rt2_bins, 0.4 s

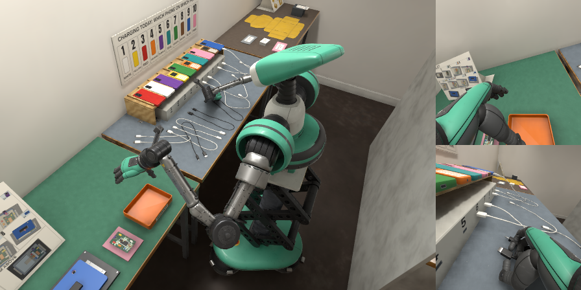R 544 -361 -1, 38 -22 -90, -26 -96 13, 10, tips 18 30 106, 18 66 108, 6 43 74, -10 40 66, -21 40 59. L 436 428 203, 7 -16 -98, -91 -42 0, 96, tips 15 12 123, 21 -106 124, 4 -106 125, -13 -107 122, -28 -104 102. Base. Camera -58 876 1014, 27 -64 -72, -89 -45 6

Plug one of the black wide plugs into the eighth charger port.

0 130 136 126 151 121 127 221 128 127 128 128 128 128 128 128 128 128 128 128 128 128 128 128 128 128 128 128 128 0 128 128 128 128 128 128 128 128 128 128 128 128 128 128 128 128 128 128
